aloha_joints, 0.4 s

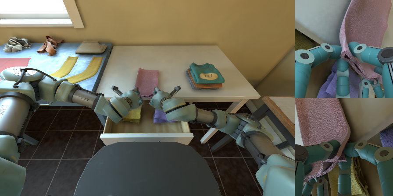R joints 51 29 -71 127 42 -103 -84, 531 -43 817, 78 24 -58, -55 -17 -82, 3, tips 0 -14 144, 6 5 142, -5 5 142. L joints 86 30 -114 128 39 -90 -51, 532 54 819, 78 -25 -57, 55 -16 82, 3, tips 0 13 146, 5 -5 143, -6 -6 143. Torso joints 262. Base. Head 0 49. Camera 104 0 1295, 66 0 -75, 0 -100 0
[1.493, 0.518, -1.986, 2.229, 0.683, -1.576, -0.892, 0.02, 0.000, 0.013, 0.146, 0.005, -0.005, 0.143, -0.006, -0.006, 0.143, 0.886, 0.498, -1.234, 2.214, 0.738, -1.802, -1.461, 0.02, 0.000, -0.014, 0.144, 0.006, 0.005, 0.142, -0.005, 0.005, 0.142, 0.262, 0.000, 0.000, 0.000, 0.001, 0.850]

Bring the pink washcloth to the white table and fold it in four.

[1.525, 0.522, -1.973, 2.239, 0.721, -1.572, -0.903, 0.00, 0.000, 0.002, 0.140, -0.003, 0.002, 0.137, 0.003, 0.001, 0.137, 0.911, 0.493, -1.213, 2.223, 0.789, -1.836, -1.455, 0.00, 0.000, -0.006, 0.140, -0.002, -0.001, 0.137, 0.000, 0.000, 0.138, 0.262, 0.000, 0.000, 0.000, -0.001, 0.850]
